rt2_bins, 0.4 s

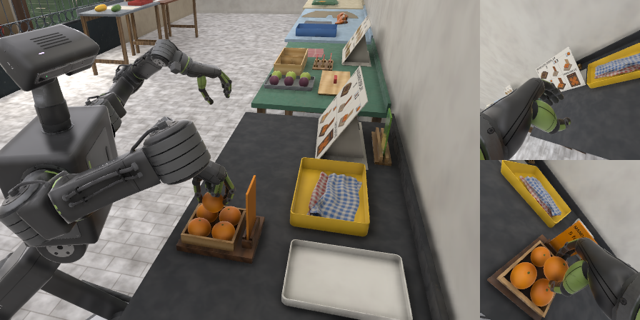R 367 8 130, -1 -8 -100, 99 -10 0, 50, tips 15 13 124, 24 78 126, 7 78 125, -10 42 56, -22 41 51. L 391 358 285, 30 6 -95, -94 -16 -31, 42, tips 15 -18 125, 21 -75 125, 4 -75 125, -12 -75 121, -28 -78 109. Base. Camera 407 -777 711, 4 86 -51, 100 -6 -2

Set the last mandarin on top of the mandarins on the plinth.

0 129 129 105 128 126 130 162 128 120 130 129 132 129 128 132 129 128 128 128 128 128 128 128 128 128 128 128 128 144 128 128 128 128 128 128 128 128 128 128 128 128 128 128 128 128 128 128
